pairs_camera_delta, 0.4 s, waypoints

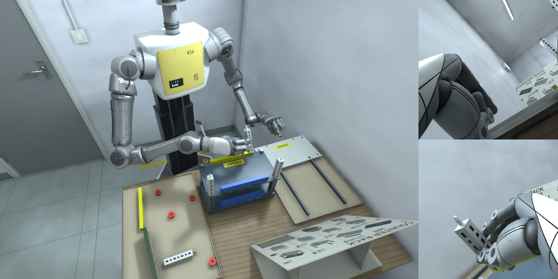R 147 7 876, 86 -9 51, 51 25 -82, 14, tips 17 40 136, 27 71 137, 8 71 139, -11 43 72. L 385 -23 1178, 32 83 -47, -6 51 86, 0, tips 22 -47 87, 19 -52 135, 7 -47 81, -11 -43 72. Base. Camera 871, -2 -71 -71

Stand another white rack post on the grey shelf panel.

R: position x=+46 y=-8 z=+14 rotation rx=+13.3 ry=+4.5 rz=+10.2 grip=-14 thumb thumb_x=+6 thumb_y=+25 thumb_z=-10 index index_x=-1 index_y=-7 index_z=-2 middle middle_x=-1 middle_y=-15 middle_z=-5 ring ring_x=-1 ring_y=+0 ring_z=-1 | L: position x=+0 y=+0 z=+0 thumb thumb_x=+0 thumb_y=+0 thumb_z=+0 index index_x=+0 index_y=-1 index_z=+0 middle middle_x=+0 middle_y=+0 middle_z=+0 ring ring_x=+0 ring_y=+0 ring_z=+0 | base forward=+0 left=+0 turn_left=+0.0
